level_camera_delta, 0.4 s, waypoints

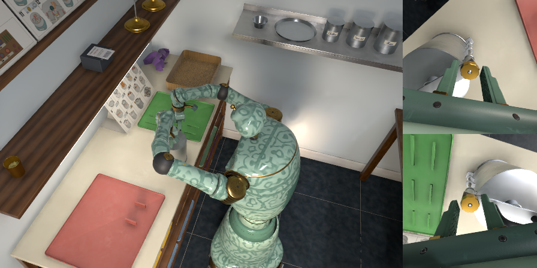R -72 1355 1251, 0 100 0, 18 -1 -98, 36. L -128 1357 1093, -1 100 -1, -91 -1 -42, 36. Base. Camera 1556, 3 75 66, 100 -4 0

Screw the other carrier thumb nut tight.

R500499500500506500464 L500500500500505500464 B500500500
